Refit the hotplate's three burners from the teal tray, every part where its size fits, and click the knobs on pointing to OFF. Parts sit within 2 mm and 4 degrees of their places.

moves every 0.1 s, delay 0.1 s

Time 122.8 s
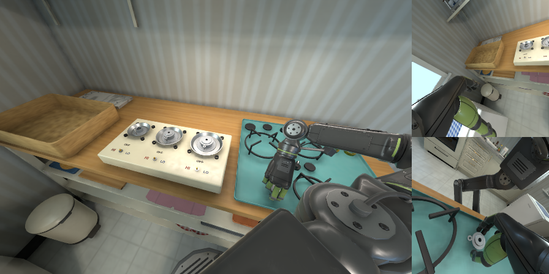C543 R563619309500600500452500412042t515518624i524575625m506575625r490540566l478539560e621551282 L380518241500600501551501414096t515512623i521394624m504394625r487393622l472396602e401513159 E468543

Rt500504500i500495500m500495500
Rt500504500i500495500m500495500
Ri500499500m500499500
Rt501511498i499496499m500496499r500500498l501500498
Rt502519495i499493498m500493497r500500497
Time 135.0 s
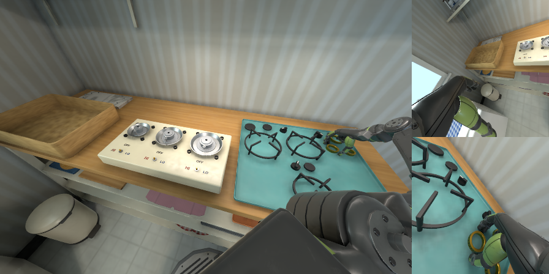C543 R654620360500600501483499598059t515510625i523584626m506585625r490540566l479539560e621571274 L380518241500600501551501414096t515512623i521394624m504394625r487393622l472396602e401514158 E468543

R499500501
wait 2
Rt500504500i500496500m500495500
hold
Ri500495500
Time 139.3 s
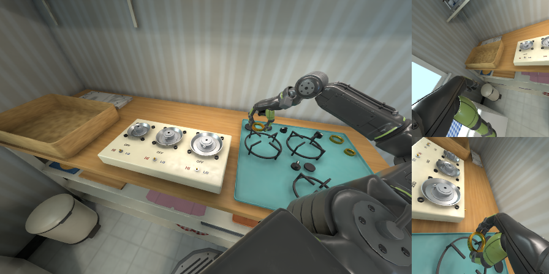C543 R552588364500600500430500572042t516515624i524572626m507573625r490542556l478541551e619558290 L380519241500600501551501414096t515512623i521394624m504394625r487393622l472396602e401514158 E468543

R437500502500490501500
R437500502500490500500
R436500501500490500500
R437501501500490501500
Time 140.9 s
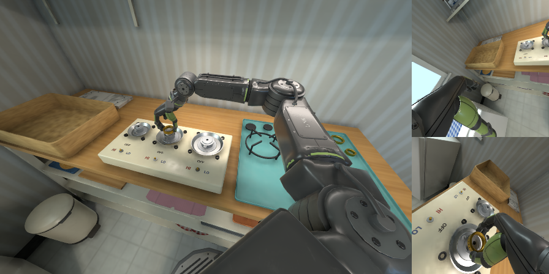C543 R460594366500600499404500527042t516515624i524572626m507573625r490542556l478541551e556547340 L380519241500600501551501414096t515512623i521394624m504394625r487393622l472396602e402513158 E468543

hold
hold
hold
hold
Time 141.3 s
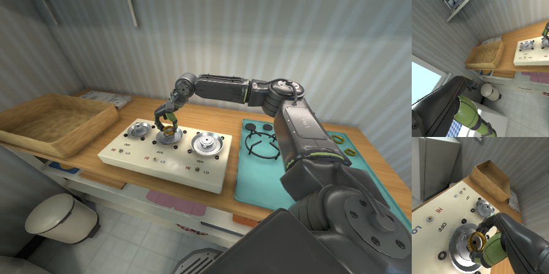C543 R460595367500600500404500527042t516515624i524572626m507573625r490542556l478541551e556548340 L380518241500600501551501414096t515512623i521394624m504394625r487393622l472396602e402513158 E468543

hold
R500499499501500500500
R499501499
R500502499501501501500
R501503500
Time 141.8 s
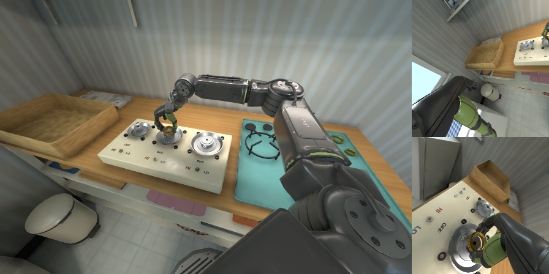C543 R459595366500600500404500527042t516515624i524572626m507573625r490542556l478541551e556548340 L380518241500600501551501414096t515512623i521394624m504394625r487393622l472396602e402513158 E468543

R502503500500500500500
R501503499
R501502499
R501502499
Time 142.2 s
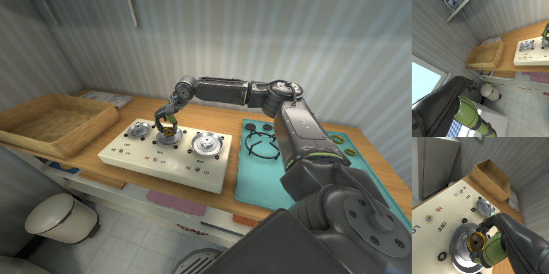C543 R459597367500600501404499528042t516515624i524572626m507573625r490542556l478541551e556548340 L380518241500600501551501414096t515512623i521394624m504394625r487393622l472396602e402513158 E468543

hold
hold
Rt502514498i499492498m499493498
R501499500t500505500i500497500m500497500
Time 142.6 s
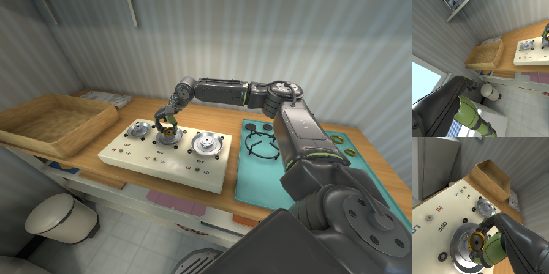C543 R459597367499600501404499528042t516515624i524572626m507573625r490542556l478541551e556549340 L380518241500600501551501414096t515512623i521394624m504394625r487393622l472396602e402513158 E468543

R501498500t500499500i500501500m500501500
R502496500t500497500i500503500m500503500
R504489499t500496500i500505500m500505500
R509482499500502500500t499494500i500510500m500509500r500500503l500499501
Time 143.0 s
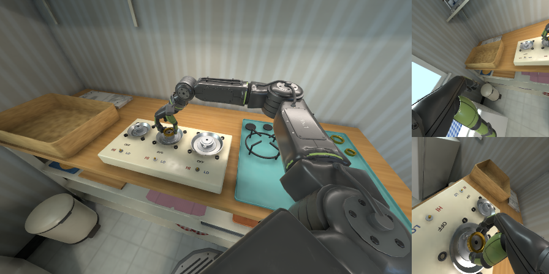C543 R459597367500600501404499528046t516513625i524574626m506574625r490542556l478541551e556549340 L380518241500600501551501414096t515512623i521394624m504394625r487393622l472396602e402513158 E468543

R529482498500506500500t499498500i500507500m500507500r500499504l500498505
R549485497500510500500t499501500m500504500r500498507l500499504
R563488496500513500500r500499504l500499503e555496483
R567491496500513500500r500500504l500500502e558498477
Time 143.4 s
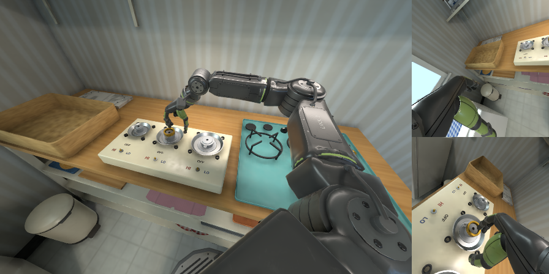C543 R474590366500600501408499538057t515510625i524582626m506582625r490541562l478540555e568546338 L380519241500600501551501414096t515512623i521394624m504394625r487393622l472396602e402513158 E468543

R567495496500513500500r500500502e557504472
R566496496499513500500r500500502l501500502e553507468
R566496497499513499500r500500502
R566497497499513499500r500500502l501500502
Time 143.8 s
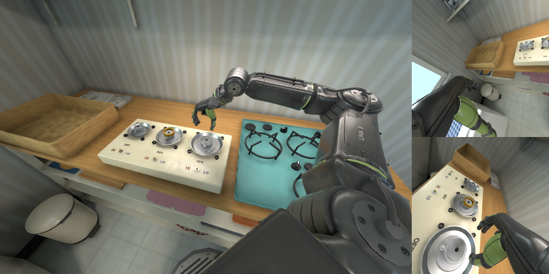C543 R503588364499600501417499556056t515511625i524582626m506582625r490541564l478540557e592547325 L380518241500600501551501414096t515512623i521394624m504394625r487393622l472396602e401513158 E468543

R567498496500514499500
R567498496500514500500r500499501
R566498497499513500500l500500501
R566499497499513499500
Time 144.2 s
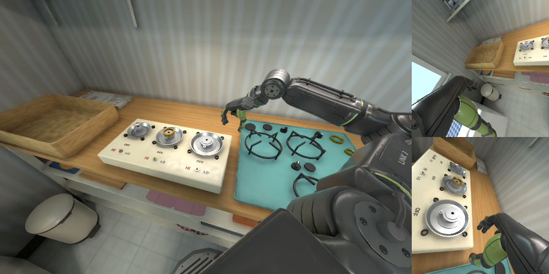C543 R532587362499600501431498572056t515511625i524582626m506582625r490540566l479540559e610553307 L380518241500600501551501414096t515512623i521394624m504394625r487393622l472396602e401513158 E468543

R566500497499513499500e521517455
R565499497500513499500e517518456
R565499497500513500500e511515461
R565500497499513499500e509512463
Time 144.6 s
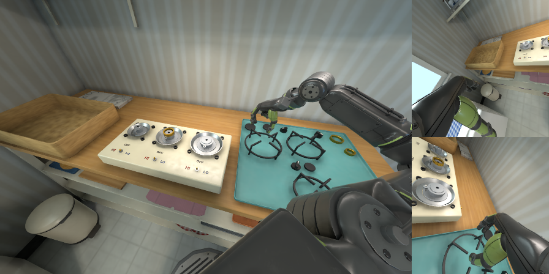C543 R562587361500600501447499585056t515511625i524582626m506582625r490540566l479539559e620561286 L380518241500600501551501414096t515512623i521394624m504394625r487393622l472396602e401514158 E468543

R565501498500514499500e506510467
R564502498500514499500e504510470
R564504497499513500500e502508475
R564505498500513500500e501505479
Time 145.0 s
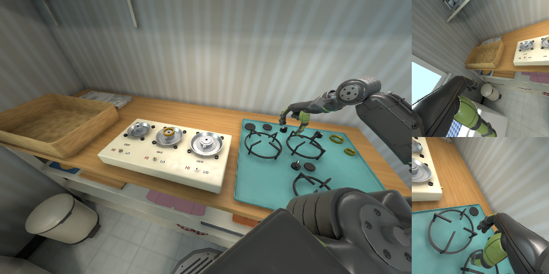C543 R591587359500600501465499594056t515511625i524582626m506582625r490540566l479539559e622566271 L380518241500600501551501414096t515512623i521394624m504394625r487393622l472396602e401514159 E468543

R564507498500513499500e501503482
R564508498500513499500e500503488
R564510498500513499500e500502493
R562511498500513499500e500501497
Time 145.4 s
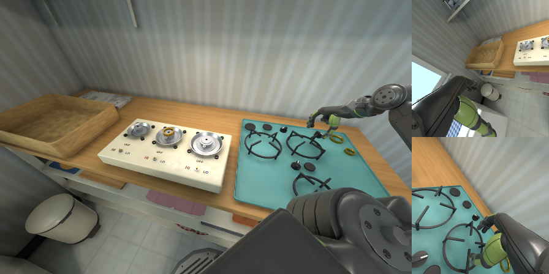C543 R620591357499600501485499599056t515511625i524582626m506582625r490540566l479539559e622568264 L380518241500600501551501414096t515512623i521394624m504394625r487393622l472396602e401514159 E468543

R563514497500514499500e500502500
R563517498500514499500e500500504
R561520498500513499500e500500509
R559521498500512499500e499501514
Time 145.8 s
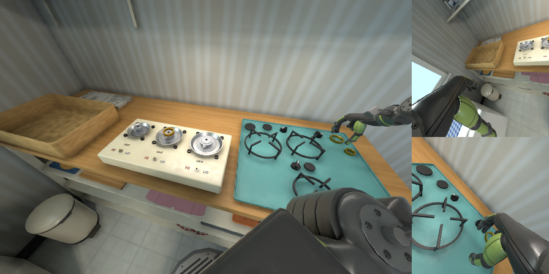C543 R648598356499600500505500600056t515511625i524582626m506582625r490540566l479539560e622568263 L380518241500600501551501414096t515512623i521394624m504394625r487393622l472396602e401513159 E468543

R550520499500511499500
R539518500500509499500
R525515500500506499500
R511510501500503499500
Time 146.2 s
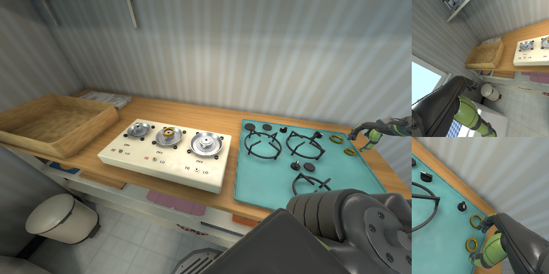C543 R668608354499600500520500598056t515511625i524582626m506582625r490540566l479539560e622568270 L380518241500600501551501414096t515512623i521394624m504394625r487393622l472396602e401514159 E468543

R503504501
R499500501
hold
hold
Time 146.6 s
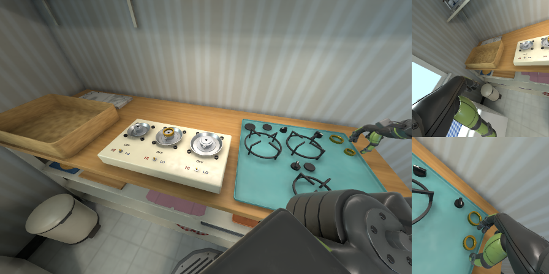C543 R670610354500600500521500598056t515511625i524582626m506582625r490540566l479539560e621569272 L380518241500600501551501414096t515512623i521394624m504394625r487393622l472396602e401514159 E468543

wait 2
R498499501
R497499501
R497498501
hold
R498499501
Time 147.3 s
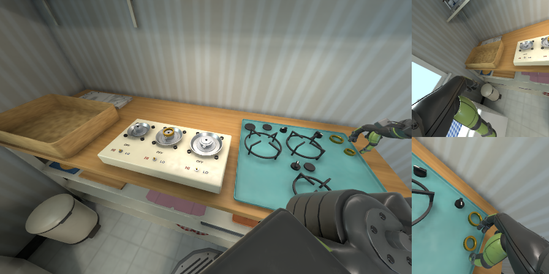C543 R670610354500600500521500598056t515511625i524582626m506582625r490540566l479539560e621569272 L380518241500600501551501414096t515512623i521394624m504394625r487393622l472396602e401514159 E468543

hold
R498501501m500499500
R498509501501500500500t500506499i499498499m500497499r500500499l500500499
R498516501t500500499i499500500m500499500l500499500
R499518501t501507499i499496499m500496499l500500499
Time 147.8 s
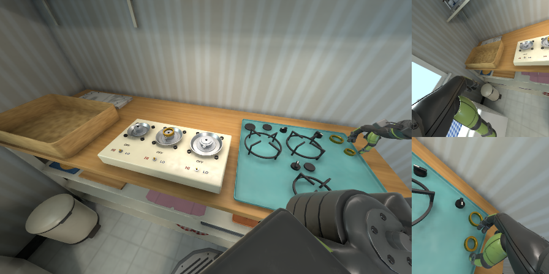C543 R670612355500600500521500598054t515512625i524582626m506581625r490540566l479539559e621570272 L380518241500600501551501414096t515512623i521394624m504394625r487393622l472396602e401514159 E468543

R499516501501500499500t500499500i500499500m500499500l500500501
R499511500
R499507500500500500500m500501501r500500501
R499504500
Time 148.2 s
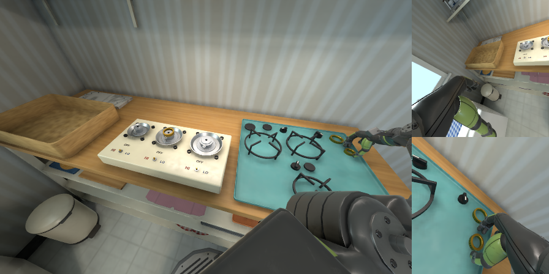C543 R670619355500600502521498598049t515515624i523579625m506579625r490540566l478539560e621573271 L380518241500600501551501414096t515512623i521394624m504394625r487393622l472396602e401514159 E468543

R498502500
R498501500
hold
hold
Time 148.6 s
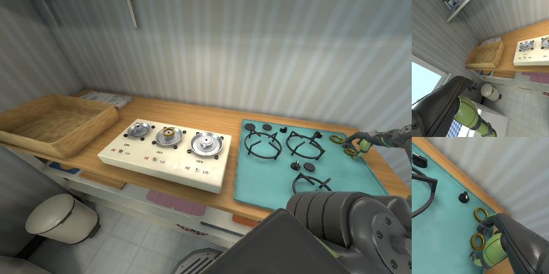C543 R670621355500600502522498598051t515514624i523580625m506579625r490540566l478539560e621573272 L380518241500600501551501414096t515512623i521394624m504394625r487393622l472396602e401514159 E468543

Rt500505500i500495500m500495500
hold
Ri500495500
Rt500505500i500495500m500495500
Ri500495500m500495500
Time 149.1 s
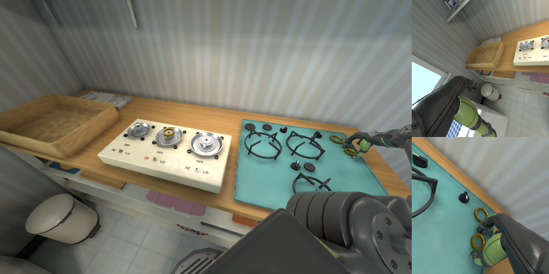C543 R670620355500600502521498598045t515516624i523575625m506576625r490540566l478539560e621573272 L380519241500600501551501414096t515512623i521394624m504394625r487393622l472396602e401514159 E468543

Ri500495500m500495500
Rt501505500i500495500m500495500
Ri500495500m500495500
Rt501505500i500495500m500495500
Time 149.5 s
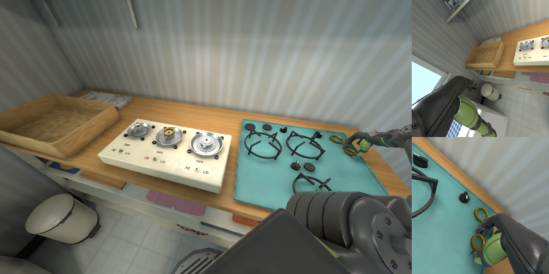C543 R670620355500600501521499598038t514517624i523569625m506572625r490540566l478539560e621573272 L380519241500600501551501414096t515512623i521394624m504394625r487393622l472396602e401514159 E468543

Rt500501500i500499500m500495500
Rt501505499i500498499m500498499
Rt501512498i500496499m500496498r500501498l501500498
Rt502519496i499493498m500493497r500500497
Rt502520496i499492498l501500497
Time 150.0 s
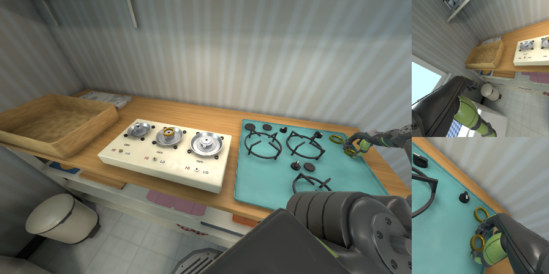C543 R670620355500600501521499598034t515518624i524566625m506569625r490540565l479539559e621573272 L380518241500600501551501414096t515512623i521394624m504394625r487393622l472396602e401514159 E468543

Ri499491498m500492498r500500497
Rr500500497l501500497
Rr500500497
Rr500500497l500500498
Rt501519496r500500497l500500498
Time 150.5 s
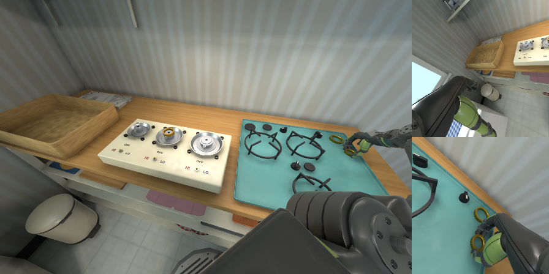C543 R670620355500600501522499598033t515519624i524566625m506568625r490540561l480539555e621573272 L380518241500600501551501414096t515512623i521394624m504394625r487393622l472396602e401514159 E468543

R499499501
R497491501r500501497l500501498
R491481501500499500500
R474472502500497500500
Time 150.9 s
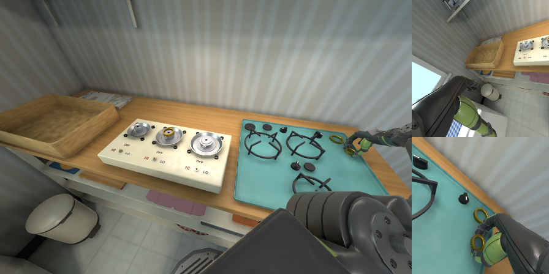C543 R669618355500600501521499598033t515520624i524566625m506569625r491540558l479540553e621573271 L380518241500600501551501414096t515512623i521394624m504394625r487393622l472396602e401513159 E468543

R457466503500495500500r499501499l500501499
R446465504500493500500
R442469505500493500500e501497487
R438473506500493500500r500502499l500501499e501498493
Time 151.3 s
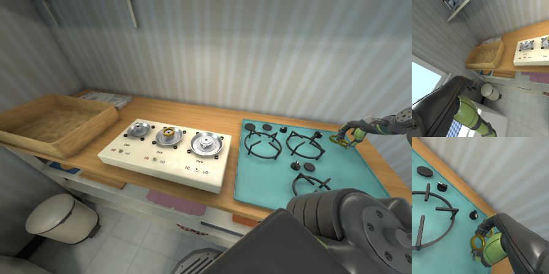C543 R650605357500600502513498599033t515520624i524566625m506569626r490541557l478541552e622570264 L380518241500600501551501414096t515512623i521394624m504394625r487393622l472396602e401514159 E468543

R437477506499493500500e501496498
R436480506499493500500e501495502
R436483506500493501500e501495505
R435485506500492501500e500497512
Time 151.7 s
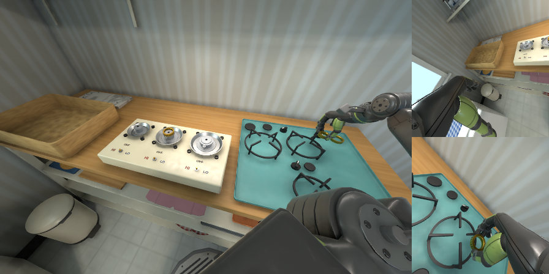C543 R623595359501600501503499600033t515520624i524566625m506569626r490543556l478542551e622568262 L380518241500600501551501414096t515512623i521394624m504394625r487393622l472396602e401513159 E468543

R434487506500492501500
R434489506500493500500
R434492506499493500500
R434493507499492501500e497491531
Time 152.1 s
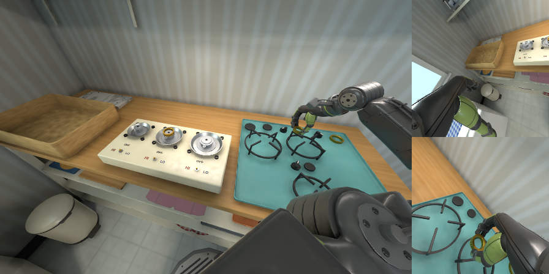C543 R594590362501600501492499600033t515520624i524566625m506569626r490543556l478542551e623565268 L380518241500600501551501414096t515512623i521394624m504394625r487393622l472396602e401513159 E468543

R435494506500493501500e495493533
R434495506500493500500e493490537
R434496506500492500500e489487541
R433497506500492500500e485486545
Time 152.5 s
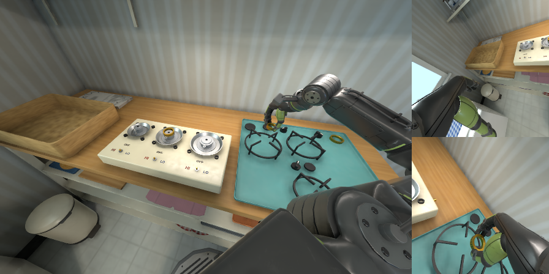C543 R566588364500600501481499598033t515520624i524566625m506569626r490543556l478542551e621561283 L380518241500600501551501414096t515512623i521394624m504394625r487393622l472396602e401513159 E468543

R435497507500493500500
R434500506500493500500
R435499506500493501500
R435499505500493501500
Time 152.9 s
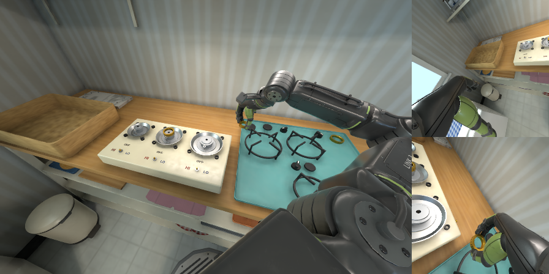C543 R537588367500600501470499595033t515520624i524566625m506569626r490543556l478542551e612554304 L380518241500600501551501414096t515512623i521394624m504394625r487393622l472396602e401513158 E468543

R435499506500493500500
R434500506500492500500e455485541
R435500506501492500500
R435499505501493501500
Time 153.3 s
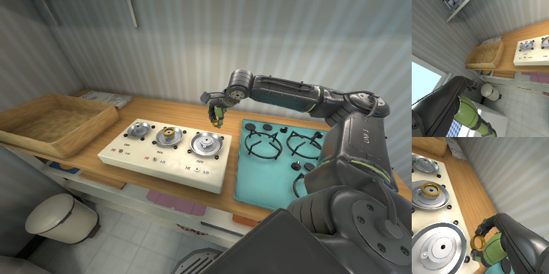C543 R508588370500600500459500591033t515520624i524566625m506569626r490543556l478542551e595549323 L380519241500600501551501414096t515512623i521394624m504394625r487393622l472396602e402514158 E468543

R435500505500493501500t502518497m500491497
R435500506500493500500e445491523
R436500505501493500500
R435499505501492501500
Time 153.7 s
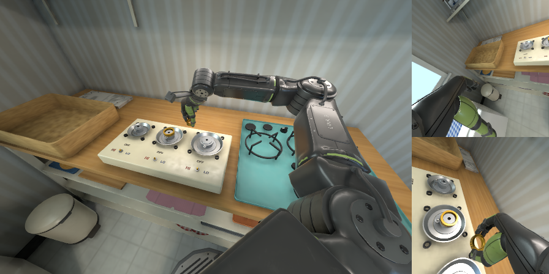C543 R480588372500600500449500586033t515520624i524566625m507569625r490543556l478542551e572544336 L380518241500600501551501414096t515512623i521394624m504394625r487393622l472396602e402513158 E468543

R436499505501492501500
R436500505501493500500
R435501506501493501500e438500499
R436502506500493501500
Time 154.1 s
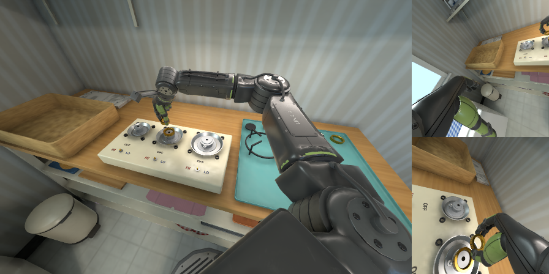C543 R451589375500600500440500580033t515520625i524566625m507569625r490543556l478542551e545544341 L380518241500600500551501414096t515512623i521394624m504394625r487393622l472396602e402513158 E468543

R439502506500493501500
R448504505501493501500
R460505504501495501500
R477507503501497501500
